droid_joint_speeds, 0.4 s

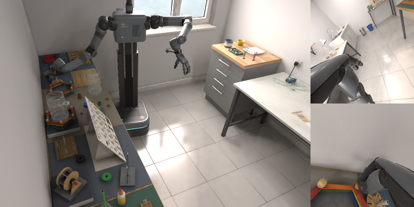R joints -6 24 36 81 -16 -80 77, 264 -728 84, -2 -5 -100, -38 -93 6, 0, tips 17 42 123, 24 52 125, 6 49 123, -13 40 64. L joints 50 91 -55 111 -122 67 -108, 544 340 271, 0 1 -100, -87 -50 0, 96, tips 17 13 122, 29 -106 123, 6 -107 125, -18 -107 121. Torso joints 771. Base. Camera 2043 -312 1143, -76 23 -61, 25 97 6

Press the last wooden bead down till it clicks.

[0.02, 0.00, -0.01, -0.09, -0.01, 0.07, 0.03, 1.00, 0.007, 0.044, -0.028, 0.000, -0.023, -0.012, 0.000, -0.021, -0.015, 0.000, 0.003, -0.009, 0.01, -0.02, 0.00, 0.00, -0.01, 0.02, 0.00, 0.00, 0.000, 0.000, 0.000, 0.000, 0.000, 0.000, 0.000, 0.000, 0.000, 0.000, 0.000, 0.000, 0.000, 0.000, 0.000, 0.000]
